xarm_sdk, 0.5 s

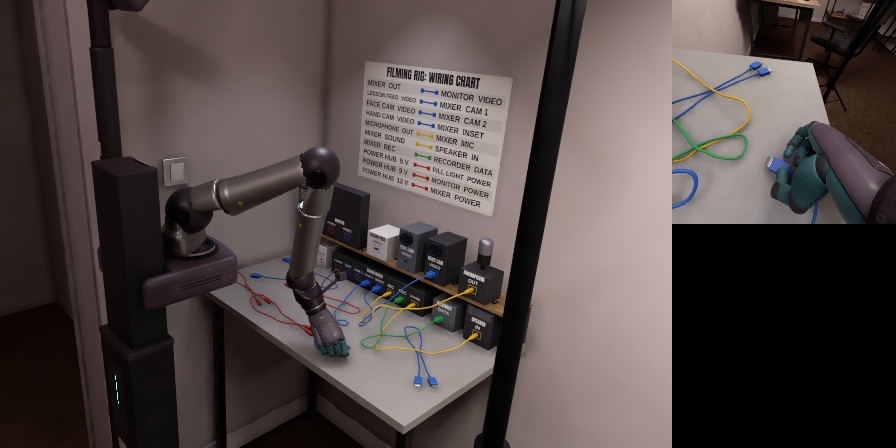R 366 -256 4, 46 4 -89, -33 -92 -21, 7, tips 18 31 106, 18 63 108, 6 43 74, -10 41 66, -22 39 59. Base. Camera -594 -1186 858, 66 67 -34, 72 -69 5
arm.set_servo_cartesian([365.9, -255.9, 4.3, -166.7, -24.2, -25.5])
arm.set_gripper_position(62)
arm.move_thumb(18.1, 31.3, 105.9)
arm.move_index(17.6, 63.3, 108.2)
arm.move_middle(5.8, 43.3, 74.4)
arm.move_ring(-9.6, 40.5, 66.4)
arm.move_little(-21.7, 38.8, 59.2)
base.move(0.0, 0.0, 0.0)

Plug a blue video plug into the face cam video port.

arm.set_servo_cartesian([369.0, -247.2, 1.0, -169.9, -23.9, -25.3])
arm.set_gripper_position(106)
arm.move_thumb(15.1, 26.1, 110.2)
arm.move_index(17.2, 62.8, 107.7)
arm.move_middle(5.7, 43.3, 74.6)
arm.move_ring(-9.6, 40.6, 66.5)
arm.move_little(-21.5, 38.8, 59.2)
